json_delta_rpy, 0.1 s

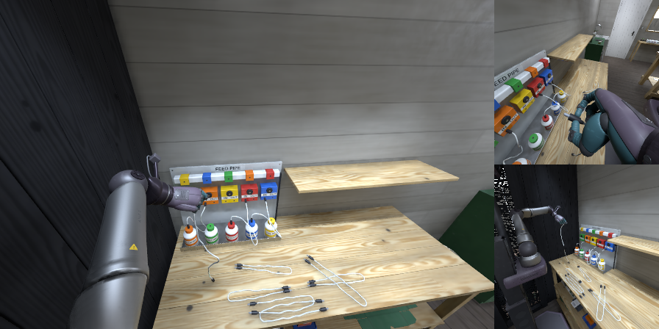R 513 270 527, 53 0 -85, 0 -100 0, 1, tips 18 35 106, 19 57 109, 7 45 62, -10 44 55, -22 42 50. Base. Camera 32 144 929, 87 -12 -47, -13 -99 0

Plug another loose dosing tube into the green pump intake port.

{"arm": {"position": {"x": 0.7, "y": -1.9, "z": 0.2}, "grip": 0.00}, "base": {"forward": 0.0, "left": 2.4, "turn_left": 0.0}}
